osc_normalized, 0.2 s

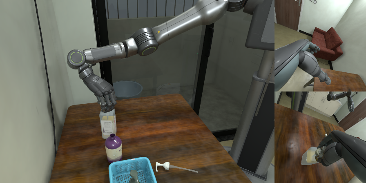R 539 -649 174, 0 0 -100, -17 99 0, 23, tips 18 36 147, 26 78 149, 5 77 149, -15 72 145, -33 74 130. L 645 321 328, 71 -47 -52, -51 -85 8, 114, tips 18 13 147, 25 -124 148, 5 -124 149, -15 -125 145, -33 -123 122. Camera 1051 -113 647, -72 -50 -48, -56 83 -2

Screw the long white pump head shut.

[0.000, 0.003, -0.042, -0.001, 0.007, -0.126, 0.85, 0.000, 0.000, 0.000, 0.001, -0.006, -0.006, -0.004, -0.008, -0.002, 0.000, -0.006, 0.000, 0.000, -0.007, 0.003, 0.000, 0.000, 0.000, 0.000, 0.000, 0.000, -1.00, 0.000, 0.000, 0.000, 0.000, 0.000, 0.000, 0.000, 0.000, 0.000, 0.000, 0.000, 0.000, 0.000, 0.000, 0.000]
